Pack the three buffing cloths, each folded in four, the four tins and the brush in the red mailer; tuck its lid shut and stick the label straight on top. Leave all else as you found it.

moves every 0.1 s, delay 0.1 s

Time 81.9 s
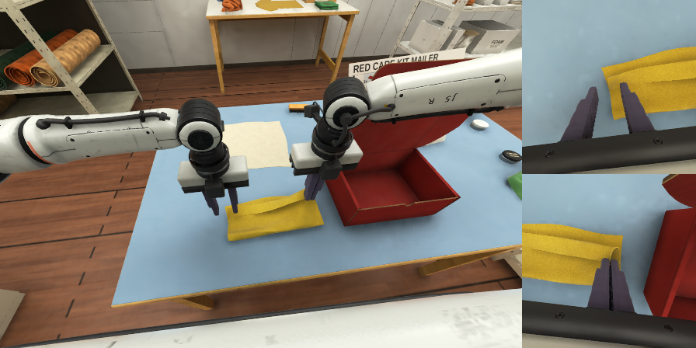C552 R529606313500600500599500514001e599516294 L476612304500600500599500514037e404541285 E494552

L505511496
L501511499
L500511500
L500509500
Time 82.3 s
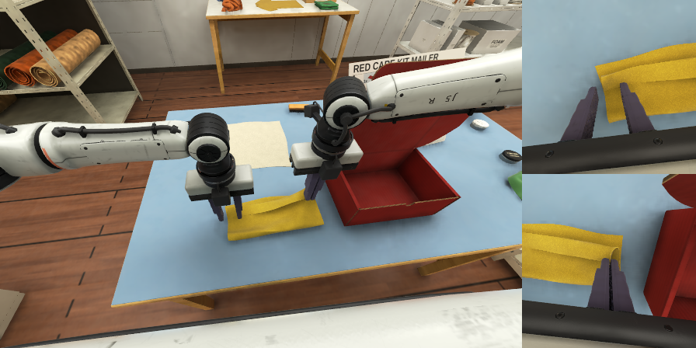C552 R529606313500600500599500514001e599516293 L478616303500600500599500514037e405542286 E494552

L500506500
L500504500
L500503500
hold
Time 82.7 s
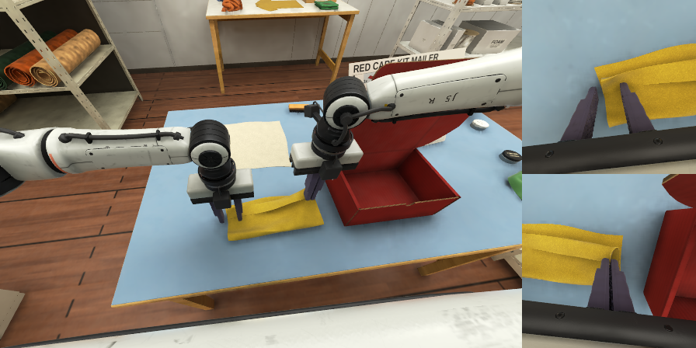C552 R529606313500600500599500514001e599516293 L478618303500600500599500514037e405543286 E494552

hold
L500500500500500500495
hold
hold
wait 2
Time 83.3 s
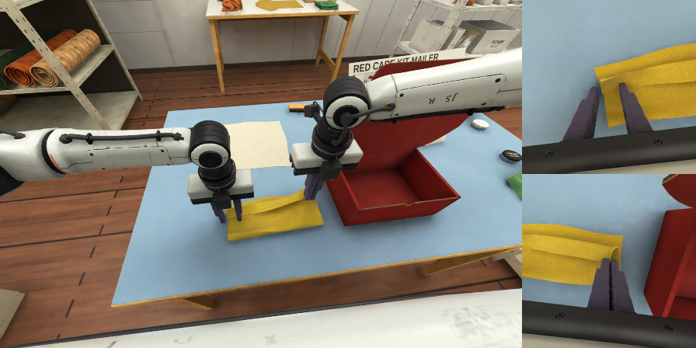C552 R529606313500600500599500514001e599516293 L478619303500600500599500514032e405543286 E494552

hold
L500500500500500500495
hold
hold
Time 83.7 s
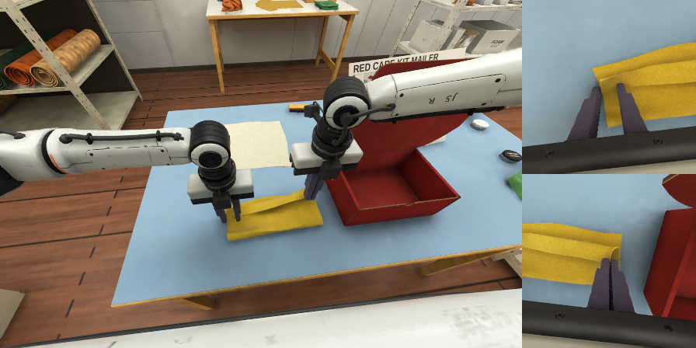C552 R529606313500600500599500514001e599516293 L478618303500600500599500514027e405543286 E494552

hold
hold
hold
hold
hold
hold
hold
hold
hold
hold
hold
hold
hold
hold
hold
hold
hold
hold
hold
hold
hold
hold
hold
hold
hold
hold
hold
hold
hold
hold
hold
hold
hold
hold
hold
hold
hold
hold
hold
hold
hold
hold
hold
hold
hold
hold
hold
L500500500500500500495
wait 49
L500500500500500500495
hold
hold
hold
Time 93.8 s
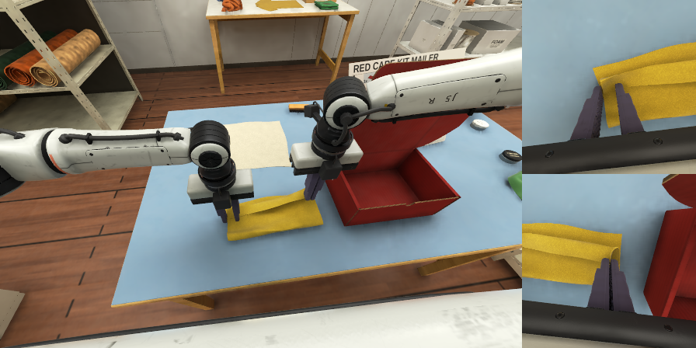C552 R529606313500600500599500514001e599516293 L478618303500600500599500514022e405543286 E494552

hold
L500501500500500500497
hold
hold
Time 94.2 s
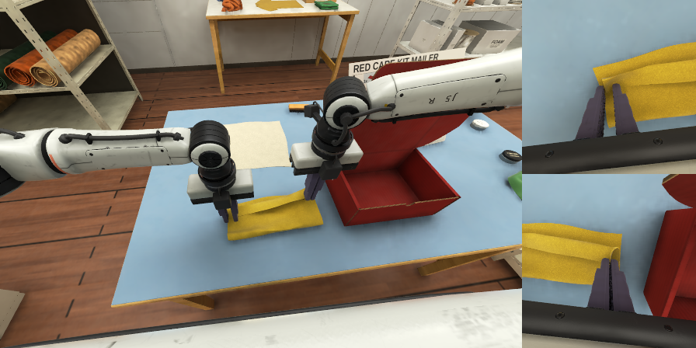C552 R529606313500600500599500514001e599516293 L478619303500600500599500514014e405543286 E494552

L500500500500500500497
hold
L500500500500500500495
L500500500500500500495
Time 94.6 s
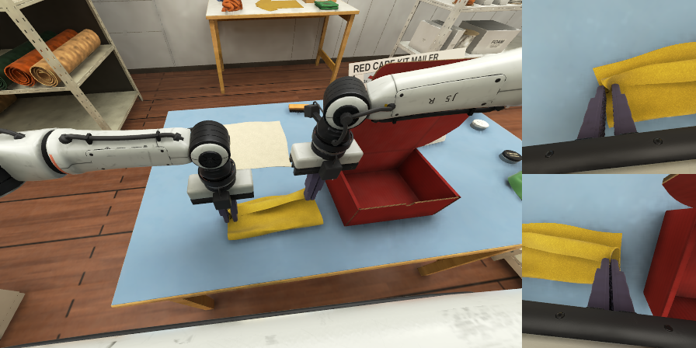C552 R529606313500600500599500514001e599516293 L478618303500600500599500514004e405543286 E494552

hold
hold
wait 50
R500500499 L500497500
R500499497 L500492499
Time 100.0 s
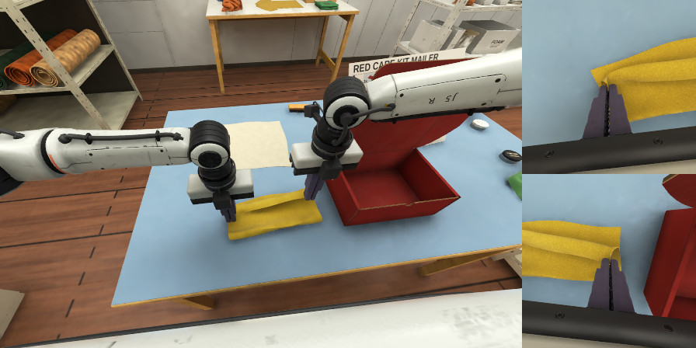C552 R529606313500600500599500514001e599516293 L478618303500600500599500514003e405543286 E494552

R500499495e499494499 L501486499500500500495
R500499494e499495499 L502482498
R500499493 L501482497
R500498492499500500500 L501483496
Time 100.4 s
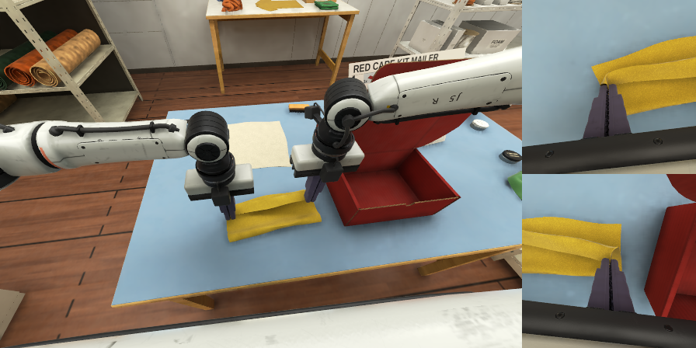C552 R530605311500600501599500514001e599514293 L478612303500600500599500514002e405540286 E494552

R500495491 L501483494
R500493490 L501483492
R501492489 L501484490
R501492489 L500485490
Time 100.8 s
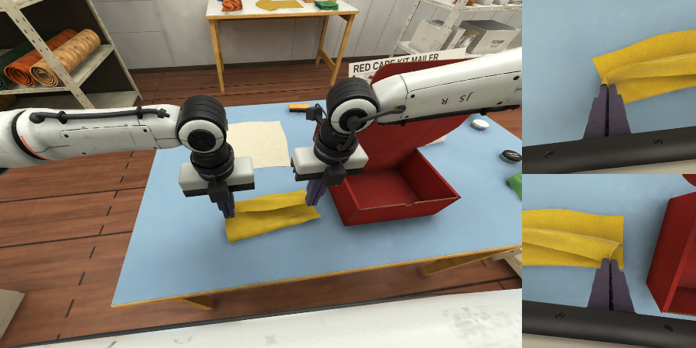C552 R530603307500600500599500514001e600513292 L478604300500600500599500514002e404536286 E494552

R500493492 L501489492
R500495495 L501493495
R500497497 L500497497
R500499499
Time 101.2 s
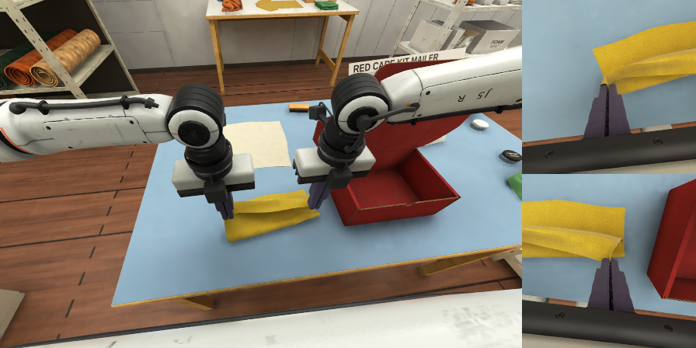C552 R530600304500600500599500514001e601512291 L479600297500600500599500514002e404535286 E494552

hold
L500500500
hold
hold
R500496499 L500495499
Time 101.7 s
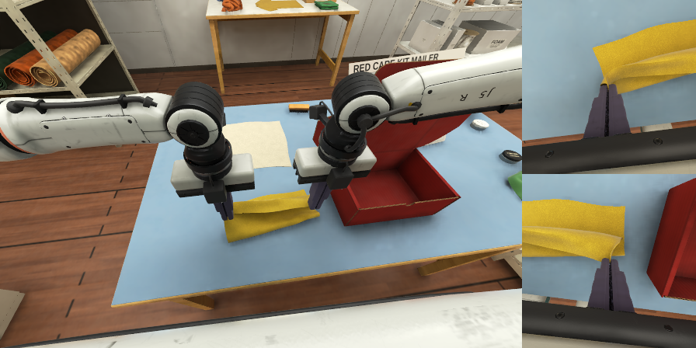C552 R530600304500600500599500514001e601512291 L479600296500600500599500514002e404535286 E494552

R500490497 L499490498
R499482496 L498483496
R498477495 L498477494
R498473494 L497473494
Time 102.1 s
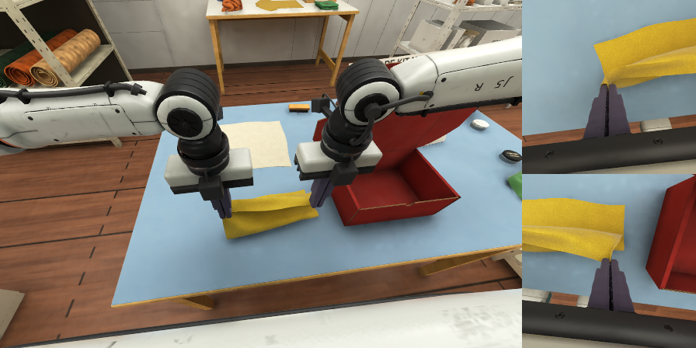C552 R529593302500600500599500514001e602509289 L478593295500600500599500514002e403531286 E494552

R498472493e501484493 L498472493
R498473493 L498473493
R498474493 L497474493
R498474493 L497474493e499482497
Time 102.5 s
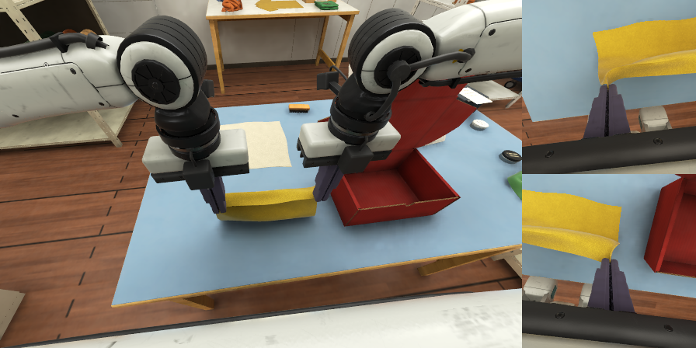C552 R529581299500600500599500514001e602503286 L477581292500600500599500514002e403525285 E494552

R498473493 L497473493
R497472493 L497471493
R497471493 L497471492e499479495
R497472492 L497472492e498472492
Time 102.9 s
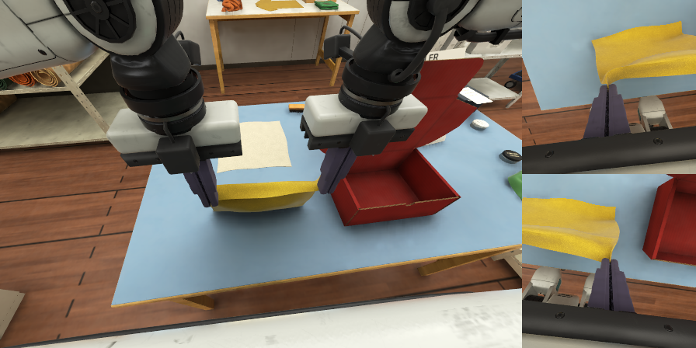C552 R527568296500600500599500514001e602498284 L476568288500600500599500514002e402516283 E494552

R497474492 L497473493e499476492
R498477494 L497477494
R498480495 L498481495
R498486496 L499486496e501488496
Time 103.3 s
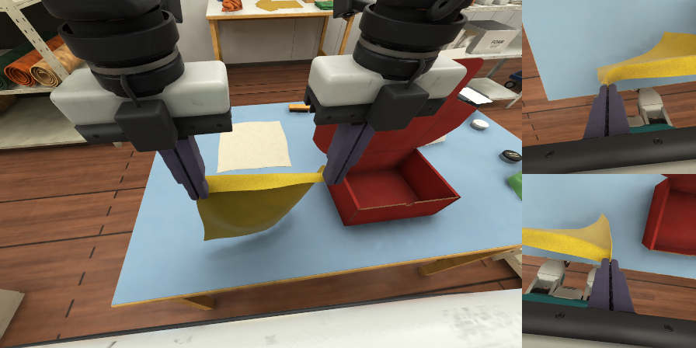C552 R526558293500600500599500514001e601494282 L474558286501600500599499514002e401508280 E494552

R499491497 L499491497e500488495
R500496499 L499495499
R500499500 L500499500
hold
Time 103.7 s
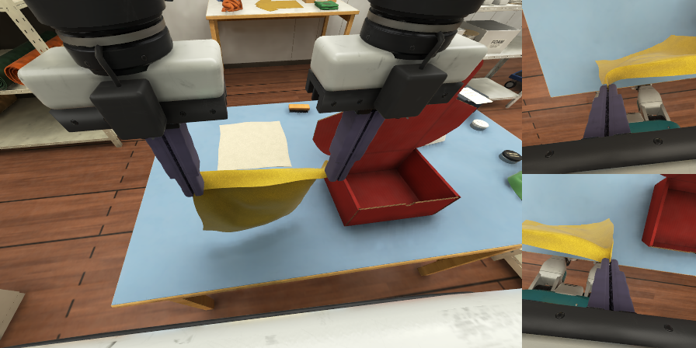C552 R526556292500600500599500514001e601493281 L474555285500600500599500514002e401505279 E494552

hold
R500500500
hold
hold
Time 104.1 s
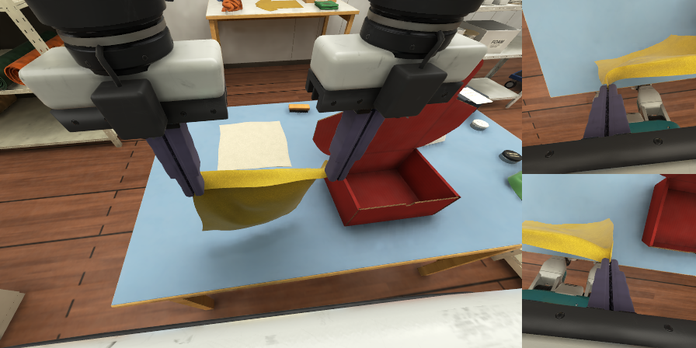C552 R526556292500600500599500514001e600493281 L474556285500600500599500514002e401505279 E494552

hold
hold
hold
hold
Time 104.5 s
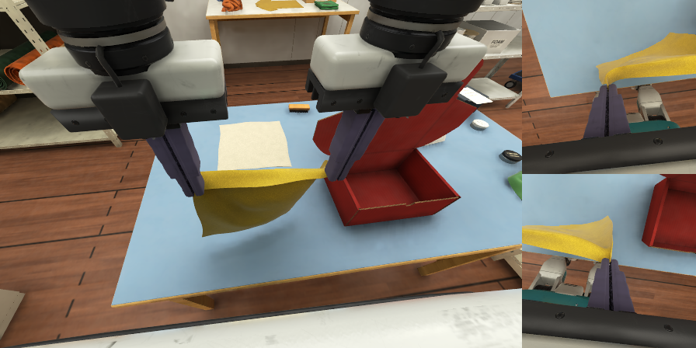C552 R526556292500600500599500514001e600493281 L474556285500600500599500514002e401505279 E494552

hold
hold
hold
hold
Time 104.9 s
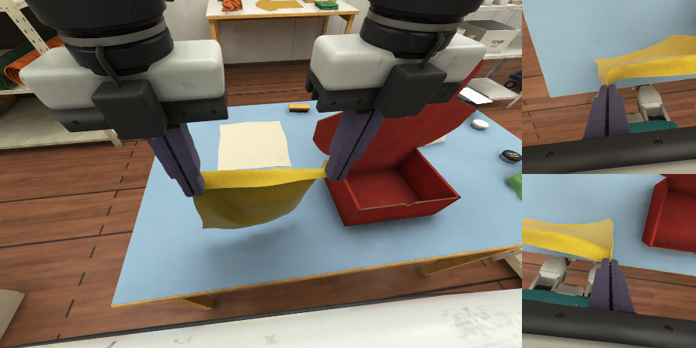C552 R526556292500600500599500514001e600493281 L474556285500600500599500514002e401505279 E494552

hold
hold
hold
hold
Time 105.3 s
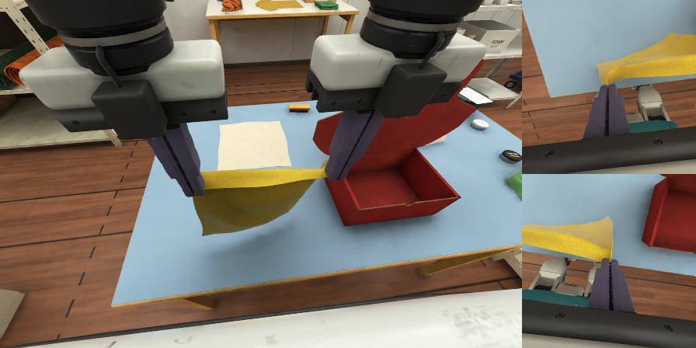C552 R526556292500600500599500514001e600493281 L474556285500600500599500514002e401505279 E494552

hold
hold
hold
hold
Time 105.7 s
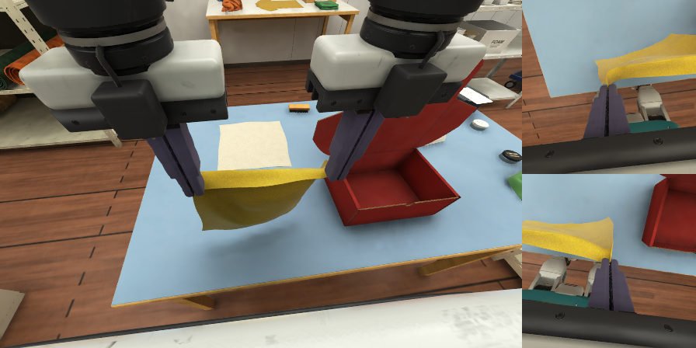C552 R526556292500600500599500514001e600493281 L474556285500600500599500514002e401505279 E494552

hold
hold
hold
hold
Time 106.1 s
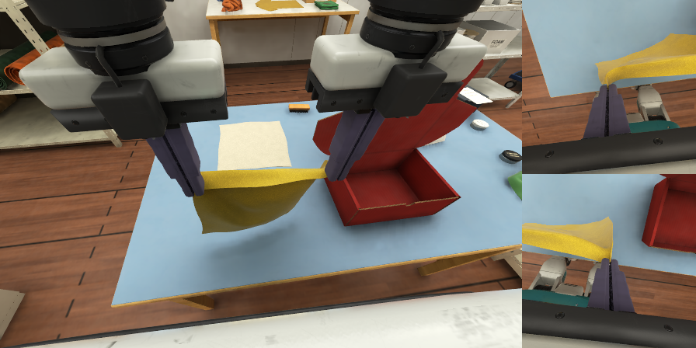C552 R526556292500600500599500514001e600493281 L474556285500600500599500514002e401505279 E494552

hold
hold
R498502496 L497502496
R496503491e497495498 L494504491
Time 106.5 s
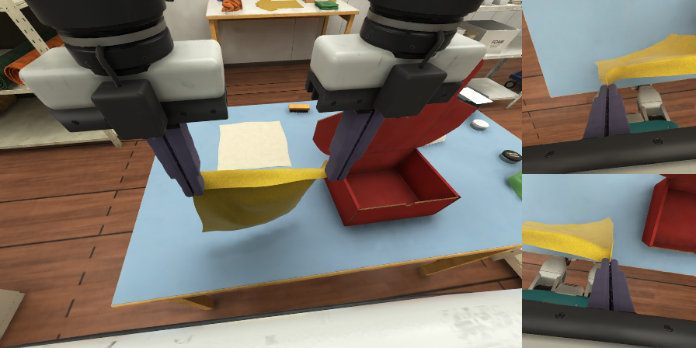C552 R526556291500600500599500514001e600493281 L474556284500600500599500514002e401505279 E494552

R492506486 L491508487
R490508483 L489511484
R489510483 L487513484
R489511486 L487514486
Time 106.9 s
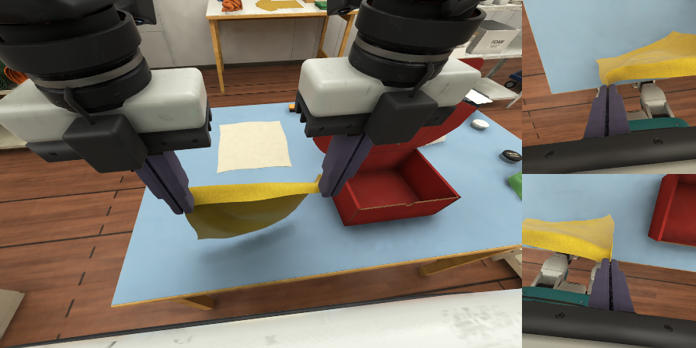C552 R522559285500600500599500514001e597490282 L469560278500600500599500514002e395508276 E494552

R490514491 L489515492
R491516497 L491516498
R493516502 L493516502
R495515505 L495515505
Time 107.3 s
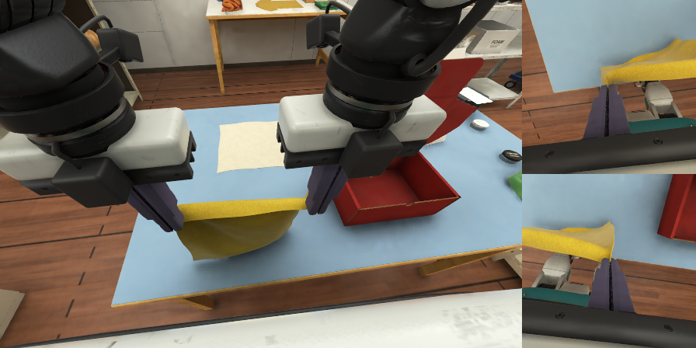C552 R518566283500600500599500514001e593491285 L465567276500600500599500514002e391512274 E494552

R497512510e496502504 L496512510
R497510515 L497510515
R497509519 L497509519
R497509521 L497509520
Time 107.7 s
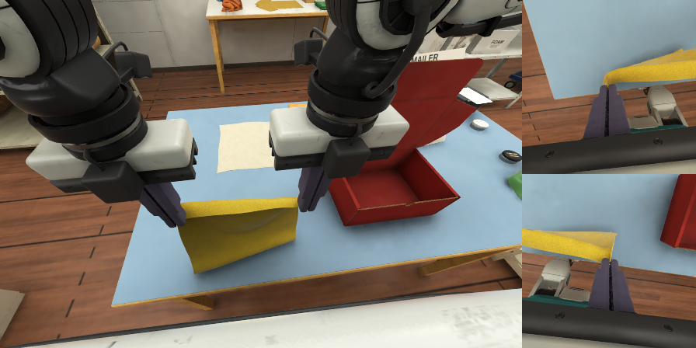C552 R517571289500600499599500514001e591493288 L464572282500600499599500514002e390516274 E494552

R497509520 L497509519
R498509518 L497509518
R498510516 L498510517
R497510516 L498510517
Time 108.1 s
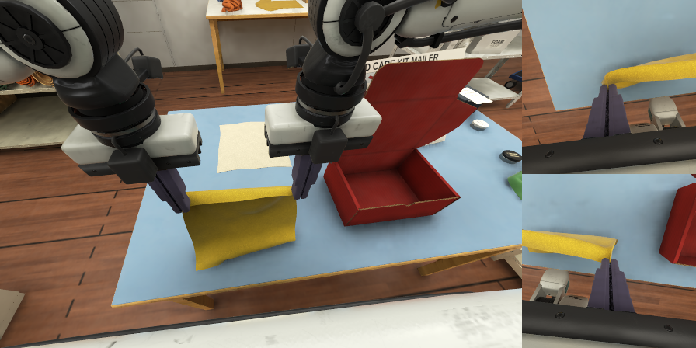C552 R515575297500600499599500514001e590497291 L462576290500600499599500514002e389520275 E494552

R497510517 L498510517
R498510517 L498510516
R498510516e496503504 L498511516
R498510516 L498510517
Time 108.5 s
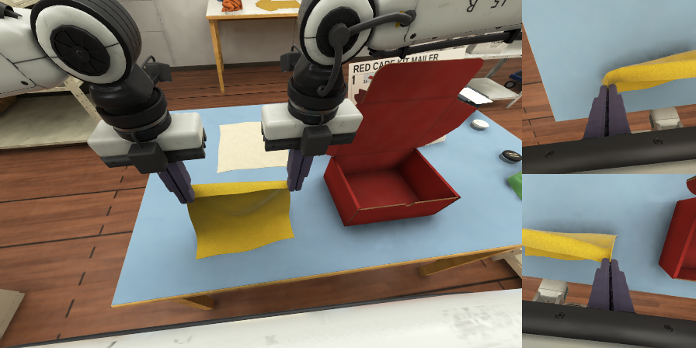C552 R514580304500600499599500514001e588500293 L461581297500600499599500514002e390523276 E494552

R498510517 L497510517
R498510517 L497510517
R497510519 L498510519
R497511521 L498511520
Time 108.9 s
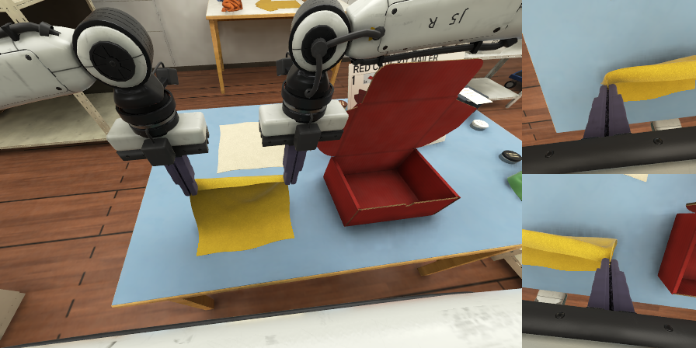C552 R513584312500600499599500514001e585503296 L460586305500600499599500514002e391525277 E494552

R497511522 L497511521e504501503
R497511521 L497511522e505503504
R497510520 L497510521e505504504
R497509518 L498509518
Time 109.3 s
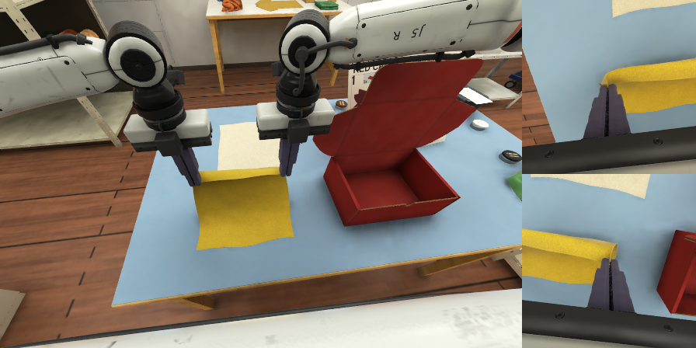C552 R512589321500600499599500514001e582507299 L459591314500600499599500514002e393527279 E494552

R498507514 L498506514
R500504509 L499504509
R500502504 L499502504
hold
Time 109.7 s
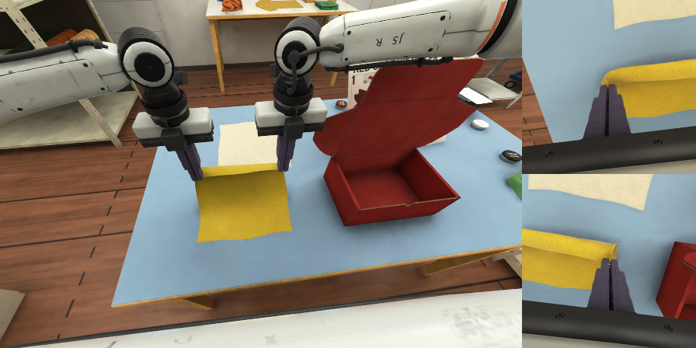C552 R511591325500600500599500514001e580508300 L458593319500600500599500514002e394528280 E494552

hold
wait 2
R500503498 L501503498
R501507495 L501506495
R502512491 L500509492
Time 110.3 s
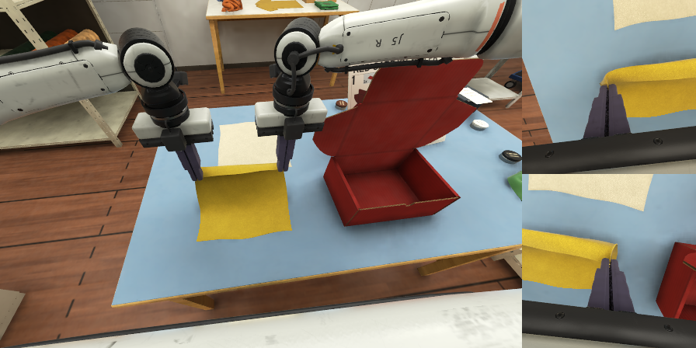C552 R511592325500600500599500514001e581509300 L459593318500600500599500514002e394529280 E494552

R502515488 L500511489
R502515487e503501499 L501513488
R502514488 L502512488
R502512488 L502511488
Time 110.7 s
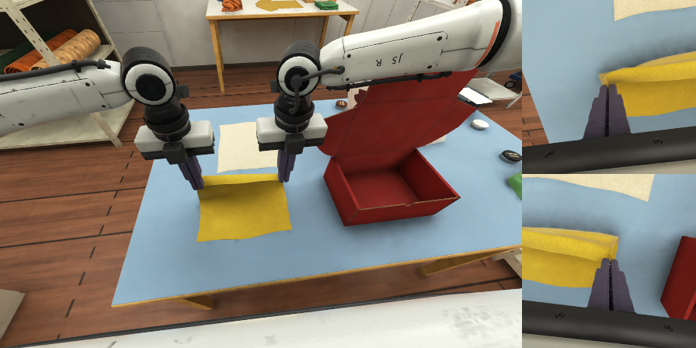C552 R512598320500600500599500514001e582510300 L459598314500600500599500514002e392531279 E494552

R502511487 L502510488
R503510487 L501510487
R502510487 L502510487
R502510486 L502510487
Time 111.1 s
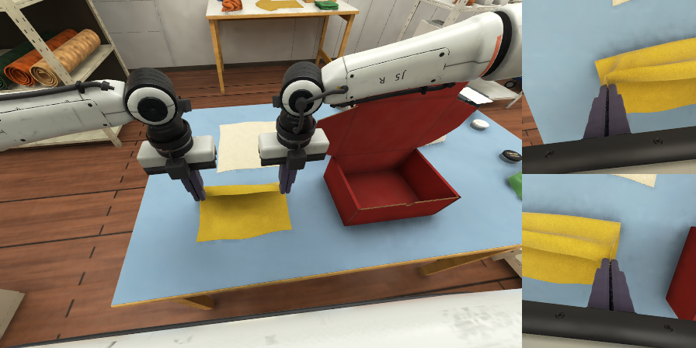C552 R513603314500600500599500514001e583511300 L460603308500600500599500514002e391533278 E494552

R502510487 L502510486
R502509487 L502510486
R502510486 L502511486
R502511485 L502511485
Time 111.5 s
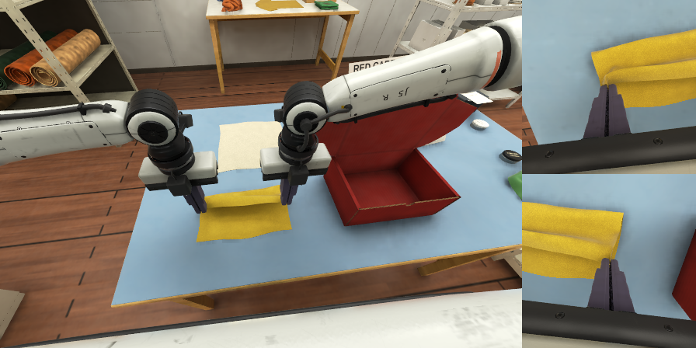C552 R514607308500600500599500514001e584513300 L461607302500600500599500514002e390536277 E494552

R502512485 L502512485
R502512483 L502512484e500504499
R503512483 L502512483e500503499
R503512485 L502511484
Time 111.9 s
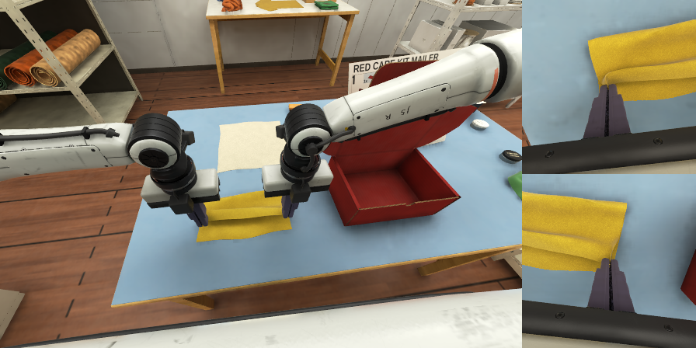C552 R515612301500600500599500514001e584514300 L462612295500600500599500514002e389538276 E494552

R501511486 L502511486
R501508489 L502508490
R501504494 L501505494
R501502497
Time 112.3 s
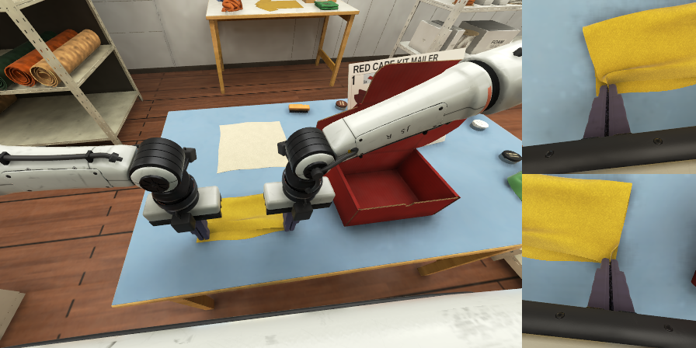C552 R516617296500600500599500514001e583516301 L463617290500600500599500514002e389540276 E494552

L500501499
hold
hold
R500500499 L500501498
R500501498 L500501496
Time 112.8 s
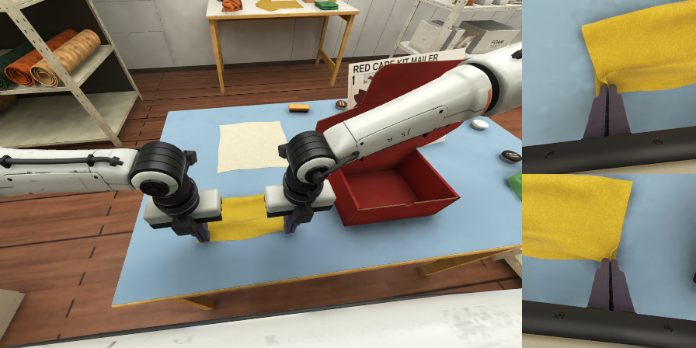C552 R516617295500600500599500514001e584517301 L463617289500600500599500514002e389541276 E494552

R500501498 L500501495
R500501498 L501501495
L501501495
R500501499500500500524 L500501497500500500524
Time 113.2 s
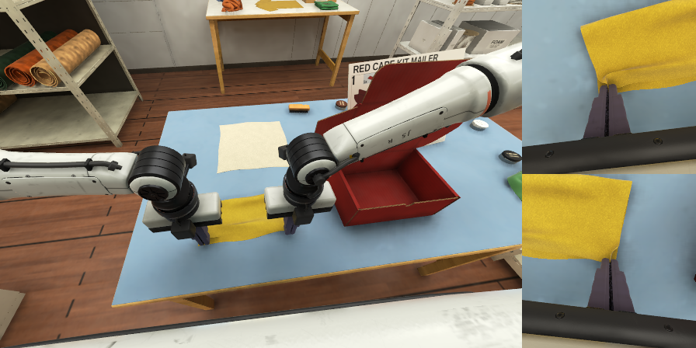C552 R516618295500600500599500514001e583517301 L463618287500600500599500514002e389541276 E494552

L500500499
R500500500
R500499500
hold
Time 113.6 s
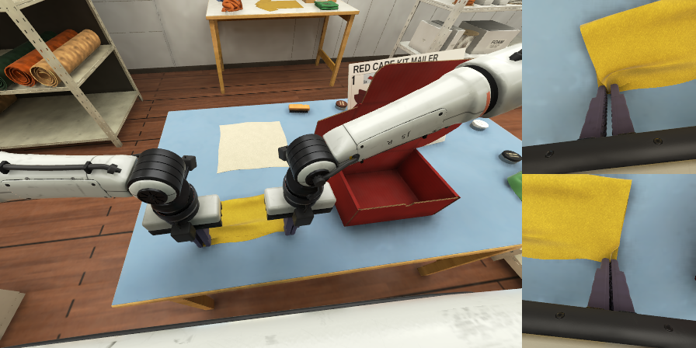C552 R516618294500600500599500514011e583517301 L463618287500600500599500514026e389541275 E494552

hold
hold
L500499500
hold
R500499500 L500499500
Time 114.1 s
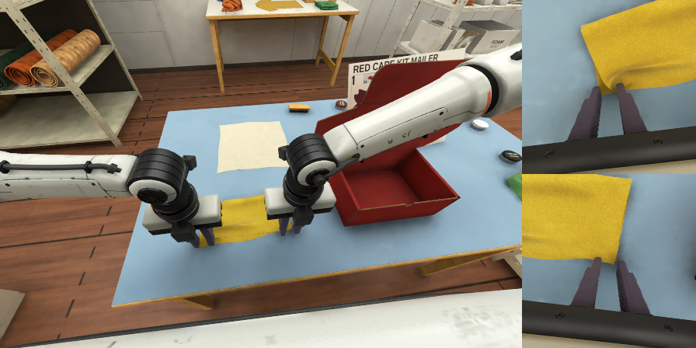C552 R516617294500600500599500514025e583517301 L463617287500600500599500514026e389541275 E494552

R500498500 L500498500
hold
hold
hold
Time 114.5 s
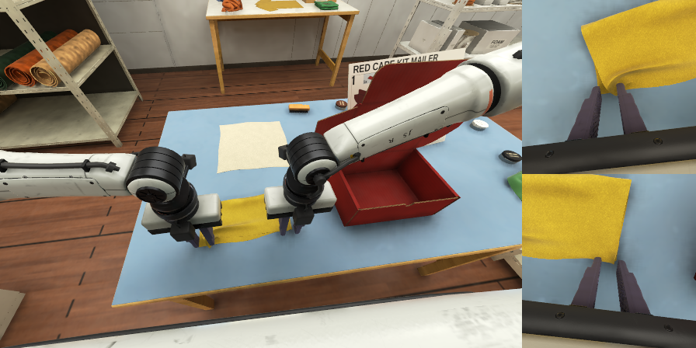C552 R516617294500600500599500514025e584516301 L463617287500600500599500514026e389541275 E494552

hold
R499491502500500500503 L498490502500500500503
R498484503500500500505e501489497 L497479504500500500505
R498485505e500488497 L495475507
R497490507 L493476510500500501505
